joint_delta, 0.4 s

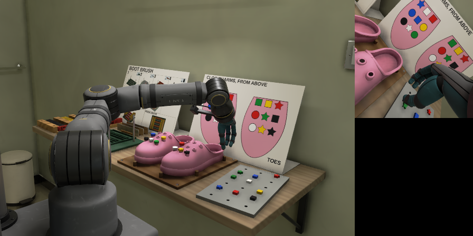R joints -55 79 -96 98 110 72 -57, 588 30 92, 3 0 -100, 99 16 3, 25, tips 12 21 104, 20 58 105, 5 58 105. Torso joints 530. Base. Camera -238 -530 420, 71 67 -24, 69 -72 3

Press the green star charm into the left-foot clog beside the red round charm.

R619543583427570489406501t500499500i500500500m500500500 T501 B500500500
